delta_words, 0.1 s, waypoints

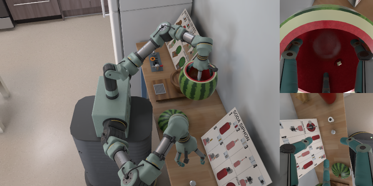R 201 1185 617, 32 94 -13, -78 34 53, 85, tips 0 -51 147, 43 25 147, -43 25 147. L 307 1224 1155, 0 100 -1, -23 -1 -97, 142, tips 0 78 148, 68 -38 148, -69 -41 147. Base. Camera 2286, -2 76 65, 100 3 0

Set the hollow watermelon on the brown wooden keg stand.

R left 1 up 1 tipaway 0 open 1t500500500i500500500m500500500 L left 18 up 9 away 40 tipaway 1 ccw 4 close 1t500515493i529488480m474489482 B499500500
